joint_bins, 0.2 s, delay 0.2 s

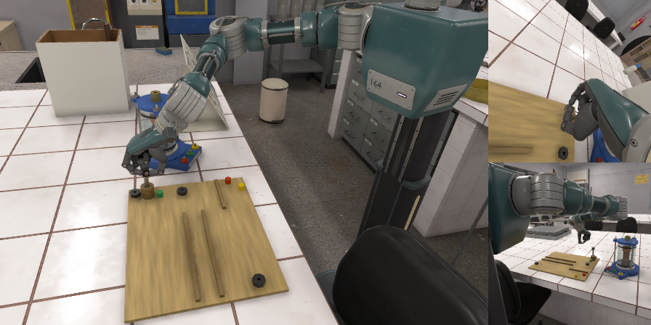R joints 78 44 -94 92 42 -75 89, 634 -207 134, 0 -1 -100, 86 -51 1, 7, tips 18 31 107, 18 61 108, 6 45 63, -10 42 56, -22 41 51. Torso joints 817. Base. Camera 785 511 644, -43 -72 -55, -87 49 4

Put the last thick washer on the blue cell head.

131 154 133 145 133 128 118 0 128 128 128 128 128 128 128 128 128 128 128 128 128 128 128 128 128 128 128
